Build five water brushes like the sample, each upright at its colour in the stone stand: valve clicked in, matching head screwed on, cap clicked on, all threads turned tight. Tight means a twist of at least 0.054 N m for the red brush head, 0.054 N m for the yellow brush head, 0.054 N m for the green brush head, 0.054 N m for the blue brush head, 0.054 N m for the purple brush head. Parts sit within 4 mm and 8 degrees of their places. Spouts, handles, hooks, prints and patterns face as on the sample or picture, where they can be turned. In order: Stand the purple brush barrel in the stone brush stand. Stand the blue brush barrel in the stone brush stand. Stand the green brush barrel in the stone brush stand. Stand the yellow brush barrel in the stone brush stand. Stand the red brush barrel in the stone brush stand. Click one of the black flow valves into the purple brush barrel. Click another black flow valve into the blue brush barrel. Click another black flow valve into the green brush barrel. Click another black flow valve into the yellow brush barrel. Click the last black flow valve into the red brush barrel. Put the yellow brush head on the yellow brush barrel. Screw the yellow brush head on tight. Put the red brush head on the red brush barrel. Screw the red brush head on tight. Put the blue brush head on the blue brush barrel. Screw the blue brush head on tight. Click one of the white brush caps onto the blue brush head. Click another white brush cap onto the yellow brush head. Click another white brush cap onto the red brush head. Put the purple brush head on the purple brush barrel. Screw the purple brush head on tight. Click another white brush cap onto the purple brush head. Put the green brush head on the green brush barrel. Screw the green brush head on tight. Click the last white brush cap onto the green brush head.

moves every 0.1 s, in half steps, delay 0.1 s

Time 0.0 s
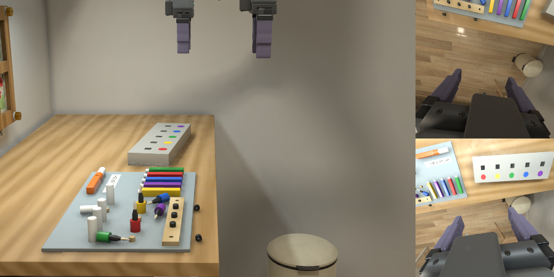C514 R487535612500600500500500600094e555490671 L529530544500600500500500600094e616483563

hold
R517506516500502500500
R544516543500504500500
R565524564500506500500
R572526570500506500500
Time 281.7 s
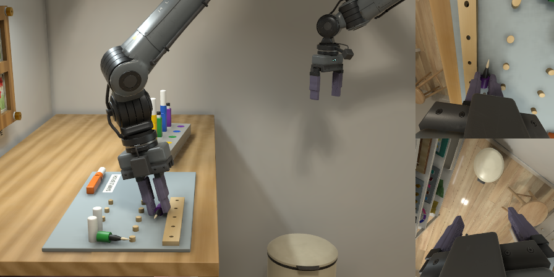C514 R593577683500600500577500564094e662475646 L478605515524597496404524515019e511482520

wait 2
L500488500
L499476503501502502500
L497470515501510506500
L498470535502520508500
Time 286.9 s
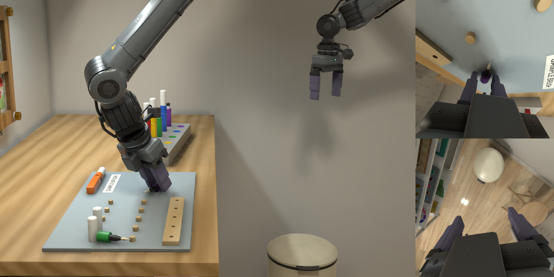C514 R593577683500600500577500564094e662475646 L475604551531587539421500562031e499486527

hold
L502500499500502500482
hold
hold
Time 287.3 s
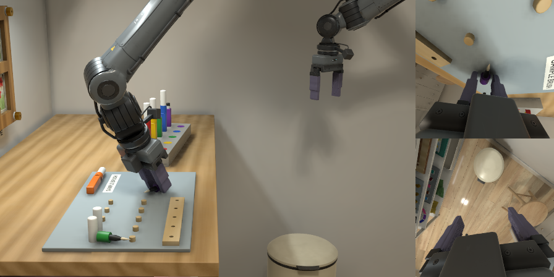C514 R593577683500600500577500564094e662475646 L475605551531587539422500562031e498486528

hold
hold
hold
hold
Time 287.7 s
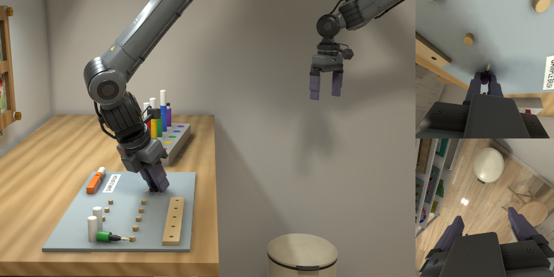C514 R593577683500600500577500564094e662475646 L475604551531587539422500562019e498486528

hold
L500490500
L501476502498500501500
L500466509490506507500
L499460521483514515500
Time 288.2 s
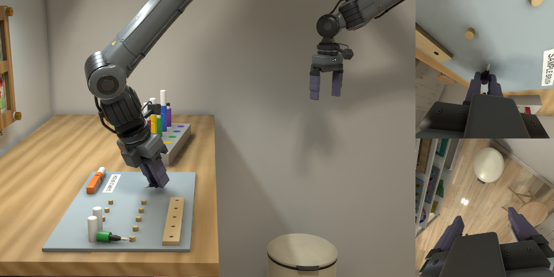C514 R593577683500600500577500564094e662475646 L475601551530588537422500563019e500485525

L498454544481520519500
L498450562480520522500e526472471
L495448579481520523500
L498450589481520523500
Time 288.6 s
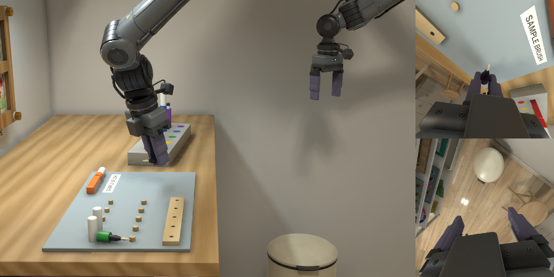C514 R593577683500600500577500564094e662475646 L475591562521596519432500573019e508478517

L498452593481520523500
L496454594482520523500
L497456596485520523500
L497458596485520523500
